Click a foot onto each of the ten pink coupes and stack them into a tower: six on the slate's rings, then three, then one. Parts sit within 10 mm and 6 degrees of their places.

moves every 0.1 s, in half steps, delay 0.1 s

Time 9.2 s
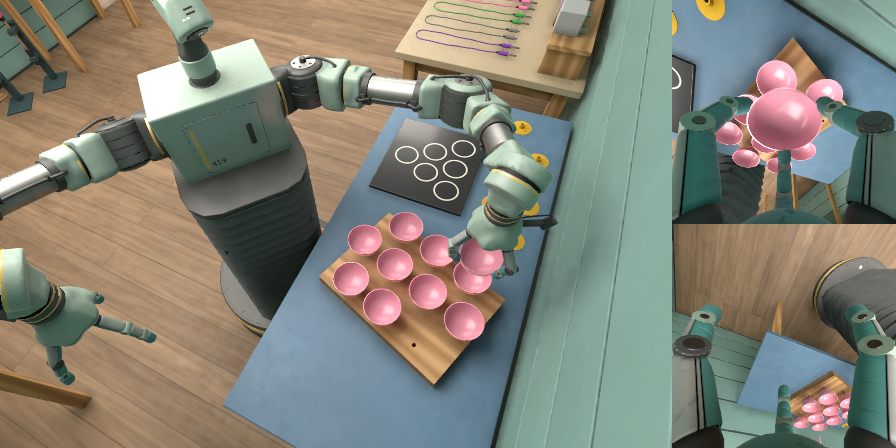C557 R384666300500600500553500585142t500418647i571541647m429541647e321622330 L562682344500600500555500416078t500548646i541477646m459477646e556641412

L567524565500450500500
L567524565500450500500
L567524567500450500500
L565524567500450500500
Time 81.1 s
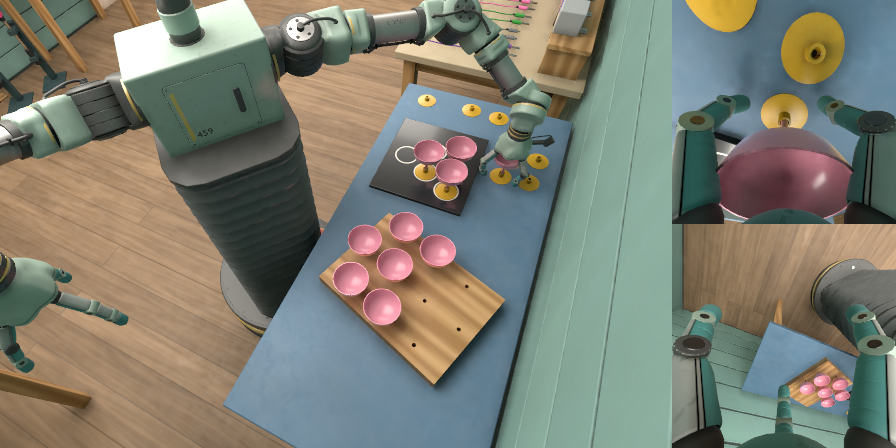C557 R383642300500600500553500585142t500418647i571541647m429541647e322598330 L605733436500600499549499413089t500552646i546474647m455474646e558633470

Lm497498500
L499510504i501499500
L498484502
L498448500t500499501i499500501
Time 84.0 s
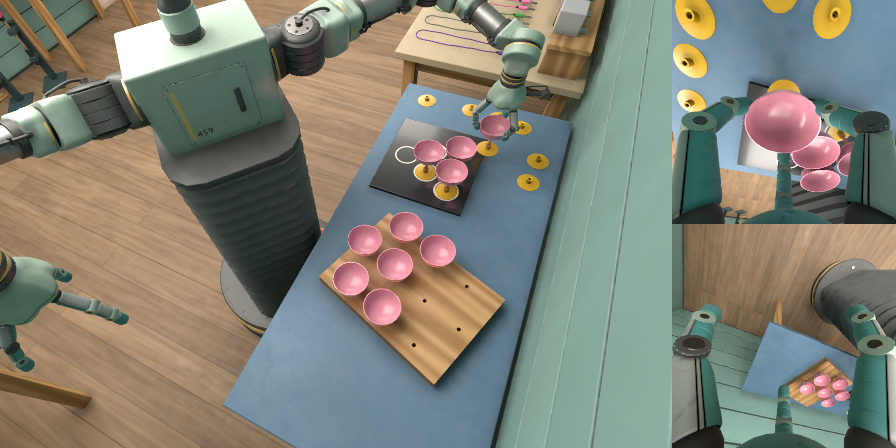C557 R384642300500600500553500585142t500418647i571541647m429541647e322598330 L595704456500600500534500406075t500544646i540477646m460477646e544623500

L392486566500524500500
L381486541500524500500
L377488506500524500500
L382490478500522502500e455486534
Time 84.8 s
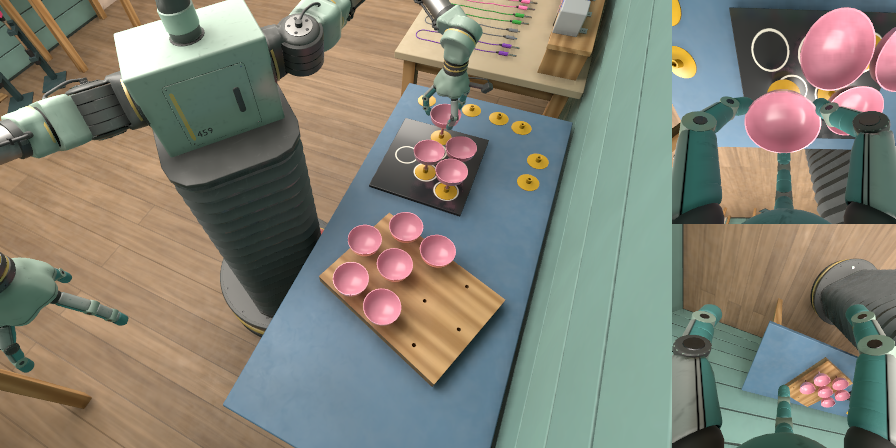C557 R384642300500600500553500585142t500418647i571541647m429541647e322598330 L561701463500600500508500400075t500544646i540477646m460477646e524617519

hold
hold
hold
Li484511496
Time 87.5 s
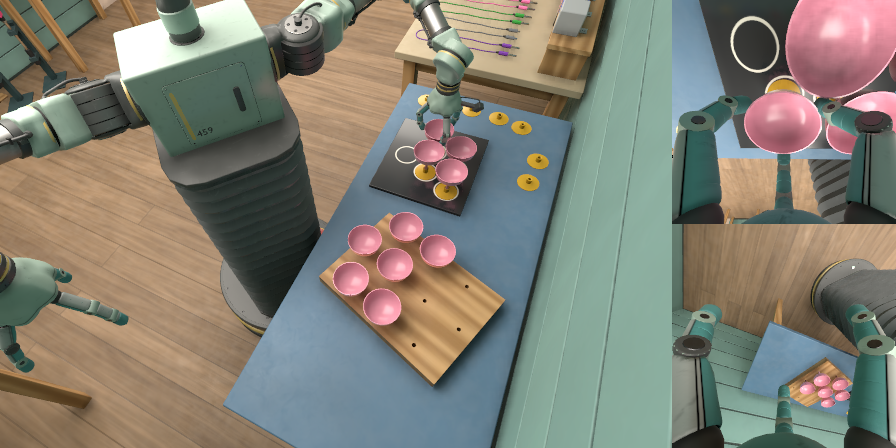C557 R384642300500600500553500585142t500418647i571541647m429541647e322598330 L560713462500600501507501400081t500547646i543476646m458475647e528622516

Li502498500
Li501499500
hold
hold
L498484502t500503500i503498500m497499500
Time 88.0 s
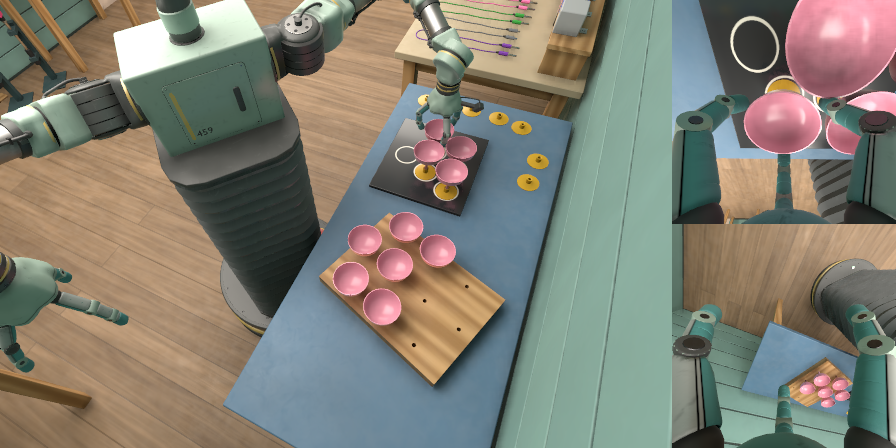C557 R384642300500600500553500585142t500418647i571541647m429541647e322598330 L559713462500600501507501400088t500552646i545474647m455474647e528622516

L498462502
L494442489m498499500
L487434469500498500500e503488496
L475446436500496500500e524498482
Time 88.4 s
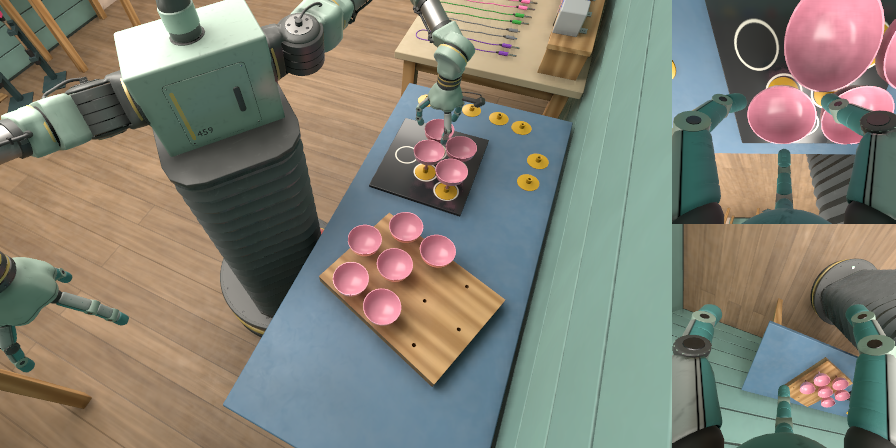C557 R384642300500600500553500585142t500418647i571541647m429541647e322598330 L559706460500600501507501400093t500555646i548472647m453473647e527619516

L463468404
L455488380500494500500
L451500369
L449502367500494500500
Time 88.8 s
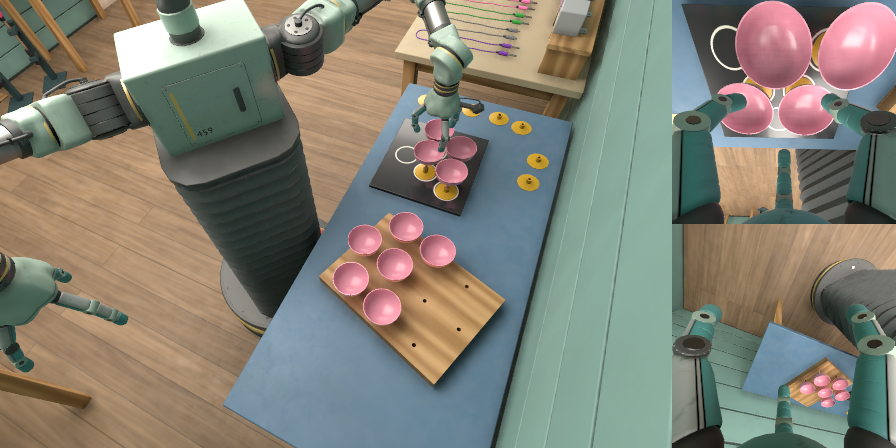C557 R384642300500600500553500585142t500418647i571541647m429541647e322598330 L553702443500600501510501401093t500555646i548472647m453473647e537621507

L447502366498494500500
L445502366
L445502366498494500500
L445502366
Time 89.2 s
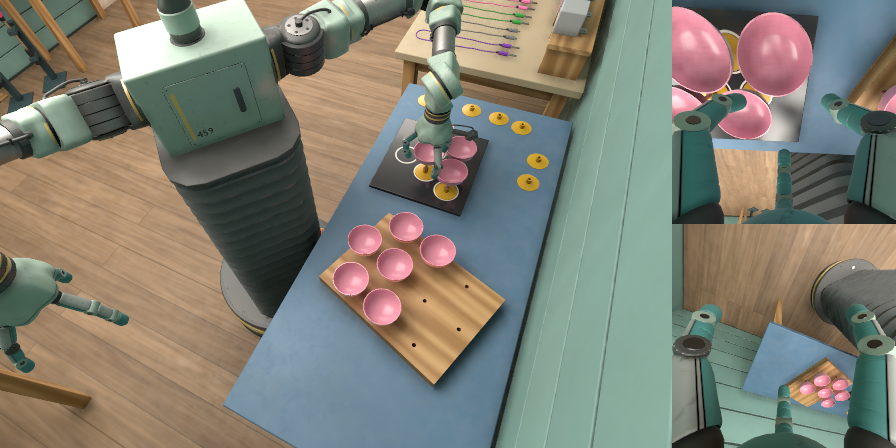C557 R384642300500600500553500585142t500418647i571541647m429541647e322598330 L544703421500600501513501401093t500555646i548472647m453473647e551626488

L447502366498494500500
L448502364
L448502364498494502500e538518336
L447502366
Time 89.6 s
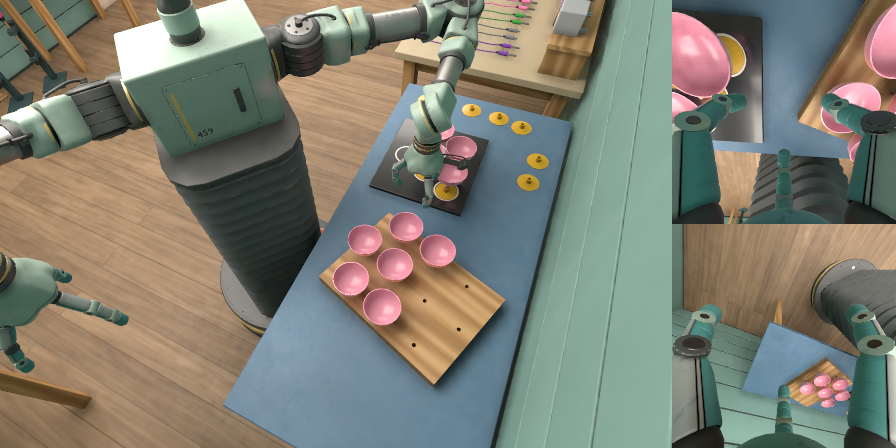C557 R384642300500600500553500585142t500418647i571541647m429541647e322598330 L536704398500600500516500401093t500555646i548472647m453473647e560630462

L447502366500494500500
L447502366500494500500
L447502366
L447502366498494500500
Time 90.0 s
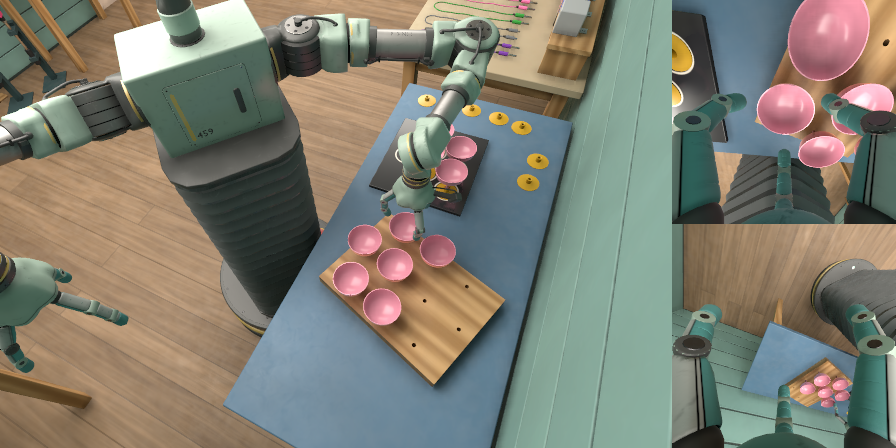C557 R384642300500600500553500585142t500418647i571541647m429541647e322598330 L527705376500600501519501402093t500555646i548472647m453473647e561632436

L447502366
L447502366498494500500
L447502366
L449502369498494500500
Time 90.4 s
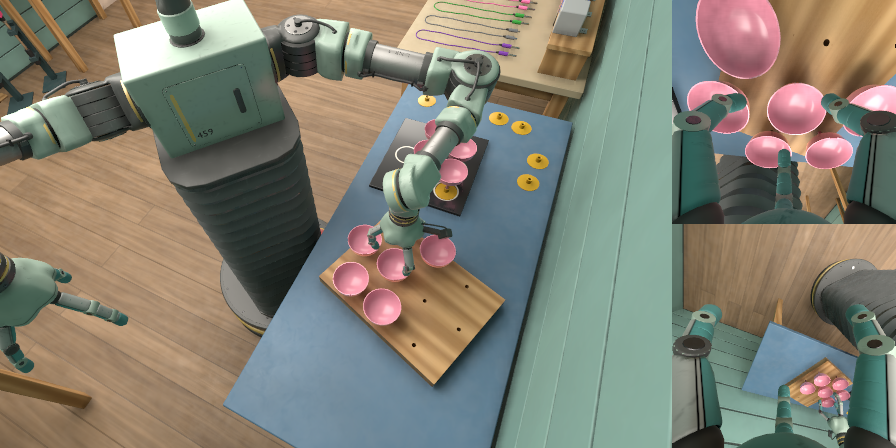C557 R384642300500600500553500585142t500418647i571541647m429541647e322598330 L520705356500600501521501402093t500555646i548472647m453473647e558634418

L449502369
L455502382498494500500
L461500403
L475500436
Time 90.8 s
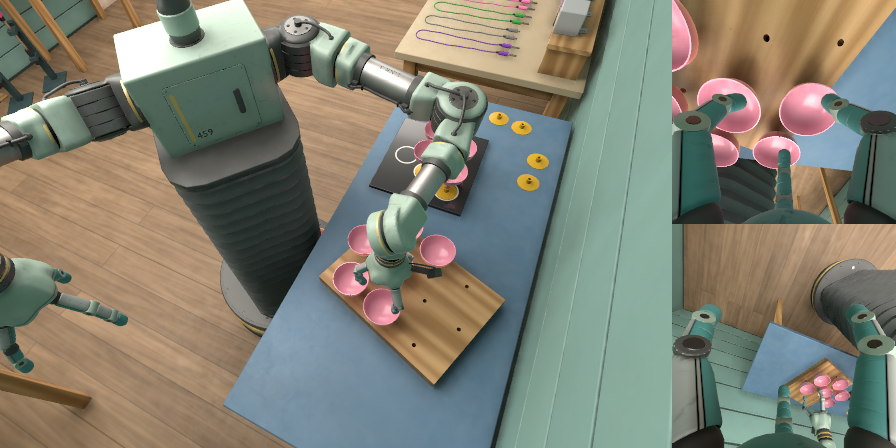C557 R384642300500600500553500585142t500418647i571541647m429541647e322598330 L511706333500600501525501403093t500555646i548472647m453473647e546636393

L486498465
hold
hold
hold
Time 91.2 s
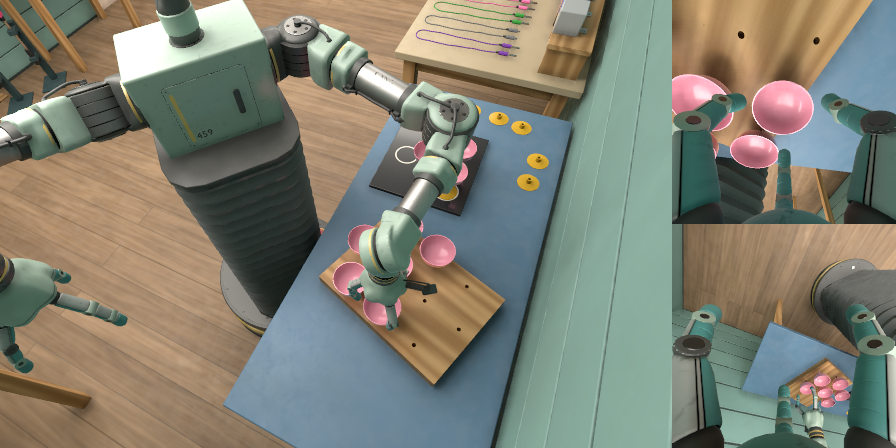C557 R384642300500600500553500585142t500418647i571541647m429541647e322598331 L509706328500600500525500403093t500555646i548472647m453473647e543636390

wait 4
L501498504
hold
hold
hold
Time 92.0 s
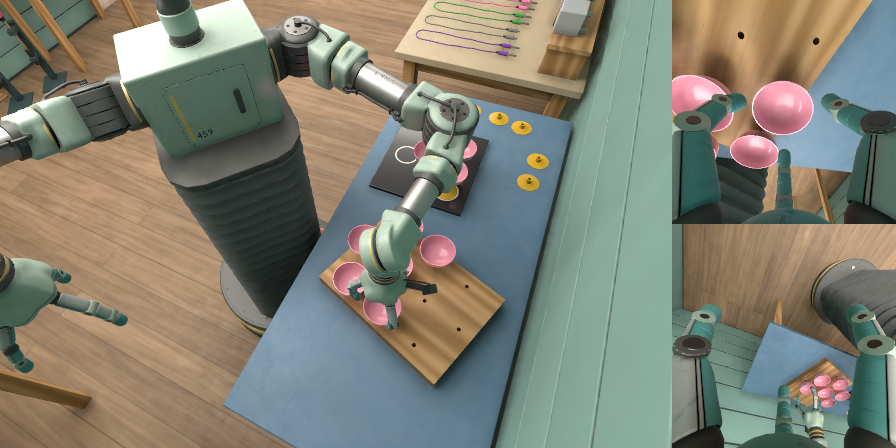C557 R384642300500600500553500585142t500418647i571541647m429541647e322598331 L509706328500600500525500403093t500555646i548472647m453473647e543636390

L499516504500498500500
L501532506
L501544506
L501542504
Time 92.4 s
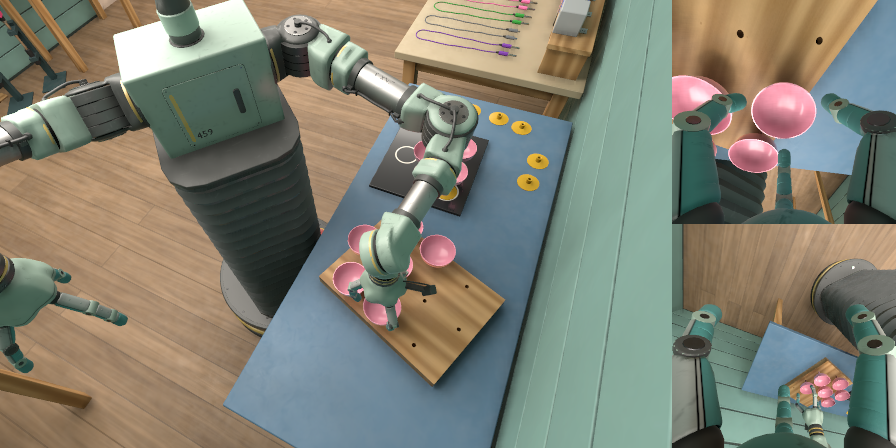C557 R384642300500600500553500585142t500418647i571541647m429541647e322598331 L509710329500600500526500403093t500555646i548472647m453473647e543639390

L499530504
hold
hold
Lt500495500i496502500m504502500
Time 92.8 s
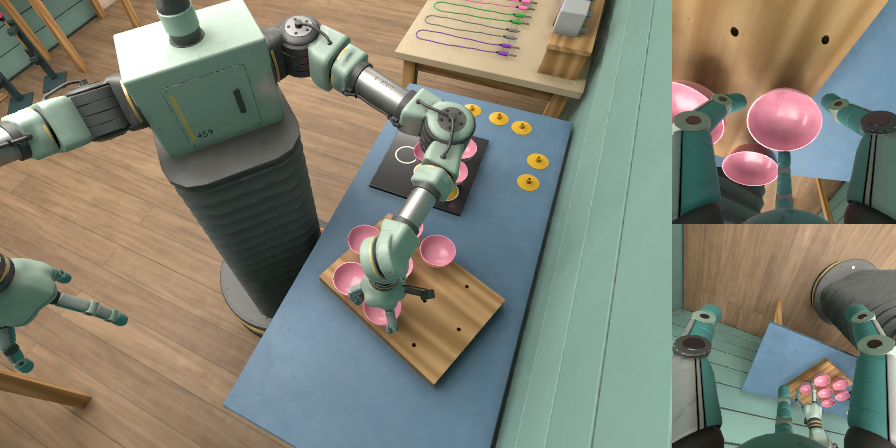C557 R384642300500600500553500585142t500418647i571541647m429541647e322598331 L509715329500600500526500403093t500555646i548472647m453473647e542641390

Lt500489500i490506500m510505500
Lt500496500i495503500m505503500
Lt500498500m502501500
Lt500496500i495503500m505503500
Lt500490499i488507498m512507498
Lt500485497i481511496m519510496
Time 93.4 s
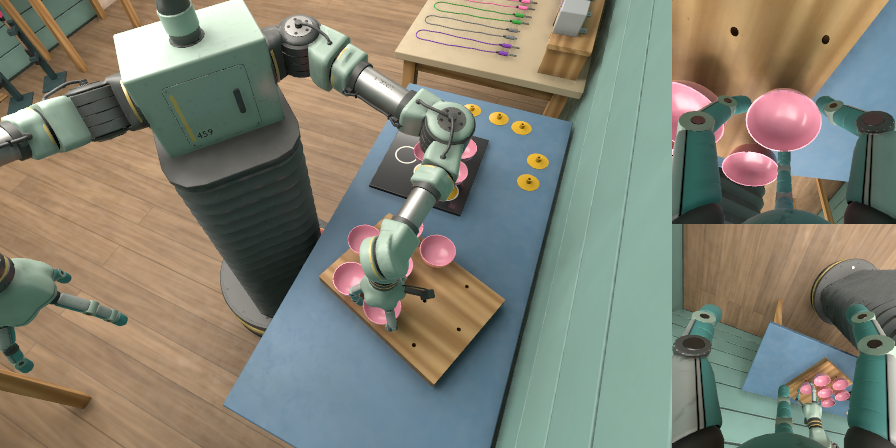C557 R384642300500600500553500585142t500418647i571541647m429541647e322598331 L509715329500600500526500403081t500548647i543475647m458476647e542641390

hold
L502494502t500487498m517510497
L502476502
L500452502
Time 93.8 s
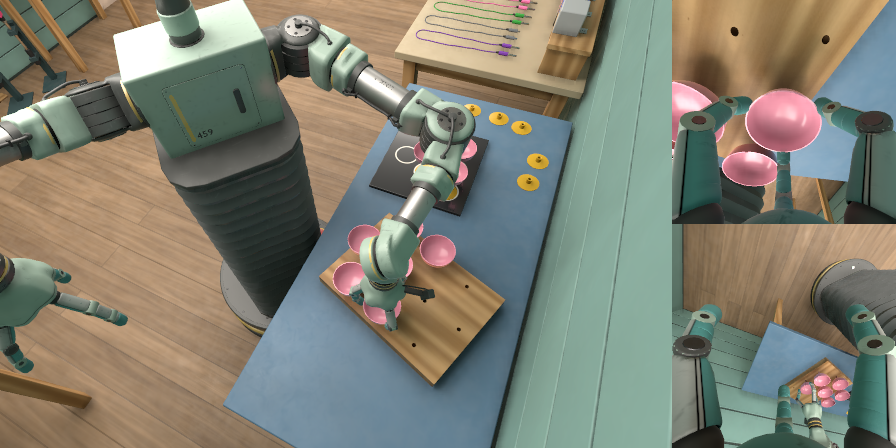C557 R384642300500600500553500585142t500418647i571541647m429541647e322598331 L509714329500600500526500403078t500546646i541476646m459476646e542641390

L500426502
L500408502
L499390504
L500380502
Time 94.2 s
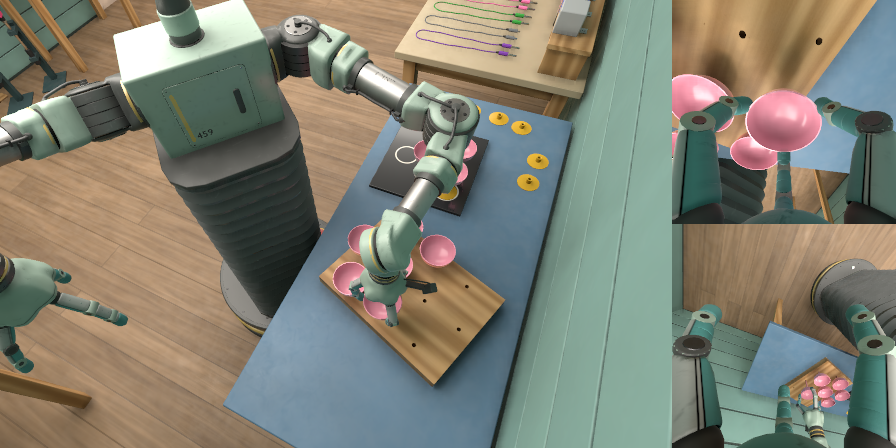C557 R384642300500600500553500585142t500418647i571541647m429541647e322598331 L509703329500600500526500403078t500546646i541476646m459476646e544633390

L499390504
L499412504
L499448504
L502474502
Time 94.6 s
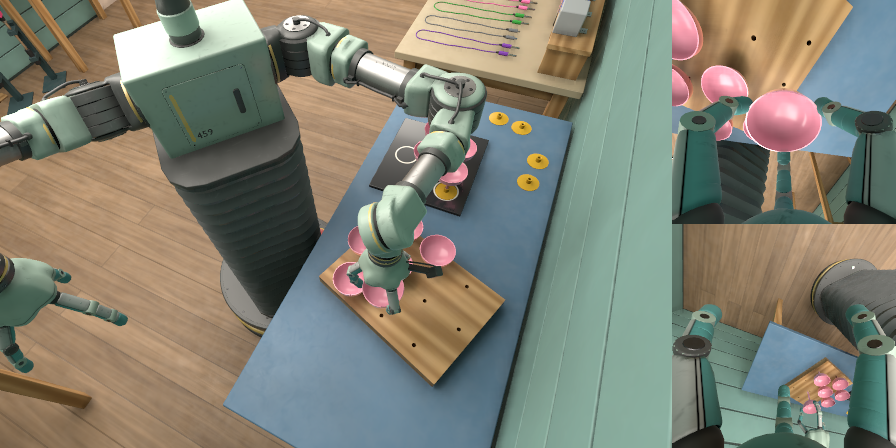C557 R384642300500600500553500585142t500418647i571541647m429541647e322598331 L509686329500600500526500403078t500546646i541476646m459476646e544623391

hold
L502496502
hold
hold
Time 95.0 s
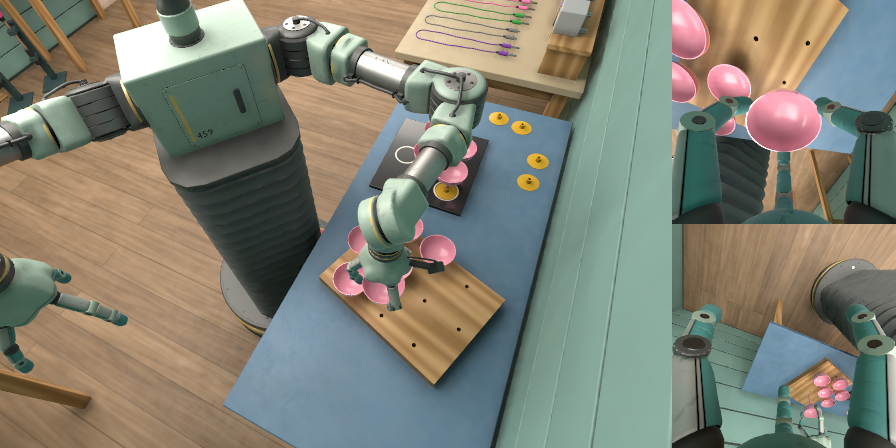C557 R384642300500600500553500585142t500418647i571541647m429541647e322598331 L509685329500600500526500403078t500546646i541476646m459476646e544623391

B498502501
B491508505
Li482509497m517511497 B480517511
B469525518
B461533523
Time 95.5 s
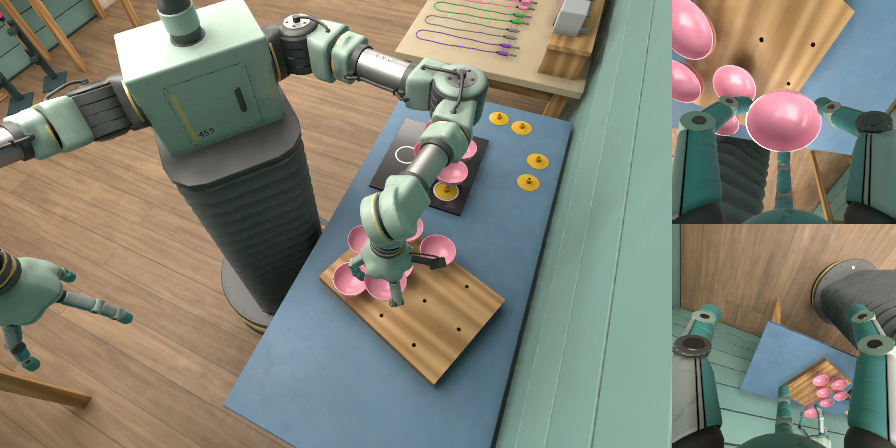C557 R386643302500600501552499586142t500418647i571541647m429541647e324598334 L511685333500600501527501404078t500546646i541476646m459476646e546623397

B454538527
B449542529
B447543530
B449543530
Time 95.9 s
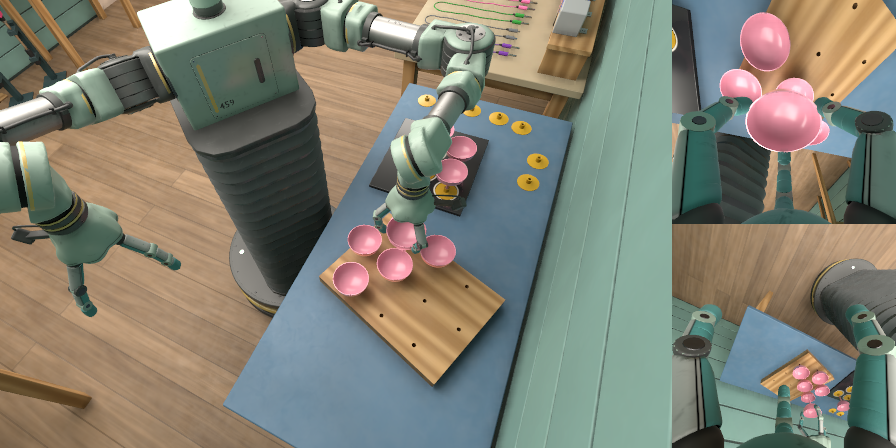C557 R405642328500600500544500590142t500418647i571541647m429541647e342598354 L527684369500600500535500406078t500546646i541476646m459477646e557623438

B452540528
B457535525
B465528520
B475521515
